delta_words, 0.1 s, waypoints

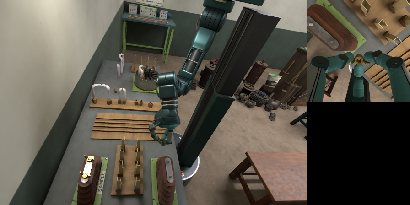R 114 514 387, -3 99 -11, -31 10 95, 19, tips 0 -19 152, 17 10 153, -13 8 154. Base. Camera 699, 10 64 76, 99 -16 0

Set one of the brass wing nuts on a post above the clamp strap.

R right 22 down 1 near 64 tipnear 2 ccw 8 close 14t500502499i499500499m504498499 B500500500
